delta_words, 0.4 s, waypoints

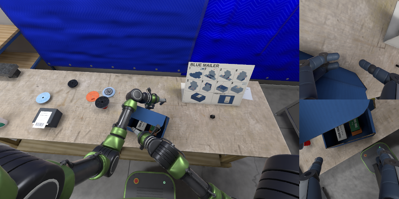R -26 712 221, -12 92 37, 80 31 -51, 126, tips 0 -75 145, 12 75 147, -12 74 146. L 49 814 474, 30 93 20, 94 -33 10, 42, tips 0 30 130, 12 -29 131, -12 -29 131. Base. Head 3 57. Camera 1792, 0 84 54, 100 0 0

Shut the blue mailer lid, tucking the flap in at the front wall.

R left 20 down 94 away 18 tipnear 2 ccw 5 tipright 10t500500500i500500500m500500500 L left 41 down 7 away 31 tipnear 12 cw 8 tipleft 4 open 69t500537516i500461516m500461516 B500500500
